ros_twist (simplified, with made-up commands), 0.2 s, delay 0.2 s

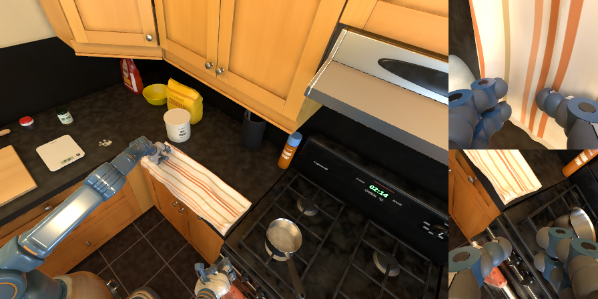R 465 -202 1077, 77 28 -57, 61 -59 53, 24, tips 0 -24 116, 15 23 118, -15 23 118. L 690 424 947, 54 13 -83, -80 -21 -56, 26, tips 0 24 115, 15 -25 117, -15 -24 118. Camera 296 -293 1870, 53 41 -74, 67 -74 8

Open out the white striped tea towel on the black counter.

right_twist: {linear: {x: 0.000, y: 0.000, z: 0.000}, angular: {x: 0.00, y: 0.00, z: 0.00}}
right_gripper: {position: 0.024}
right_thumb: {thumb_x: 0.000, thumb_y: 0.000, thumb_z: 0.000}
right_index: {index_x: 0.000, index_y: 0.000, index_z: 0.000}
right_middle: {middle_x: 0.000, middle_y: 0.000, middle_z: 0.000}
left_twist: {linear: {x: 0.032, y: -0.002, z: 0.017}, angular: {x: 0.00, y: 0.00, z: 0.00}}
left_gripper: {position: 0.029}
left_thumb: {thumb_x: 0.000, thumb_y: 0.000, thumb_z: 0.000}
left_index: {index_x: 0.000, index_y: 0.000, index_z: 0.000}
left_middle: {middle_x: 0.000, middle_y: 0.000, middle_z: 0.000}
